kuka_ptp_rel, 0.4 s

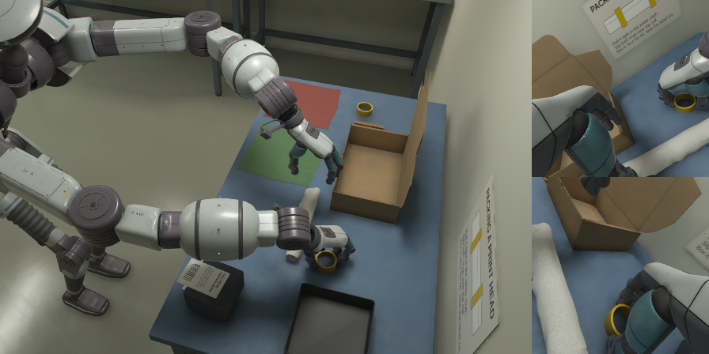R joints 112 16 -80 36 92 -53 -24, 1054 -113 871, 1 -1 -100, 79 62 0, 50, tips 22 23 153, 30 92 155, 5 94 155. L joints 122 26 -86 73 61 -70 52, 968 65 1008, 0 -1 -100, -100 0 0, 80, tips 21 -8 153, 30 -108 155, 6 -108 155. Torso joints 384. Base. Camera 1096 -807 1939, -20 65 -74, 96 29 0

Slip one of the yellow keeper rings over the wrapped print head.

R: PTP_REL {A1 0.24, A2 0.13, A3 0.05, A4 0.29, A5 -0.11, A6 -0.25, A7 0.26}
R: GRIP(34.8)
L: PTP_REL {A1 0.01, A2 0.02, A3 0.00, A4 0.05, A5 -0.01, A6 -0.02, A7 0.03}
L: GRIP(80.5)
